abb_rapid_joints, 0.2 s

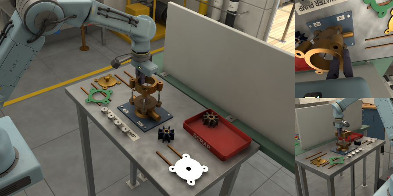R joints 27 31 21 89 -32 74 -24, 584 -117 133, 0 1 -100, 0 100 1, 10. Torso joints 479. Base. Camera 31 -811 717, 52 60 -60, 78 -63 4
MoveAbsJ [27.1,30.9,21.4,88.7,-32.0,73.9,-24.0], vmax, fine, tool0;
g_MoveTo 10.0;
Set_torso [478.8];
Set_base [0.0,0.0,0.0];

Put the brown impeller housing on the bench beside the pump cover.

MoveAbsJ [24.4,30.4,21.2,85.7,-33.5,78.1,-23.4], vmax, fine, tool0;
g_MoveTo 0.1;
Set_base [0.1,0.0,0.0];
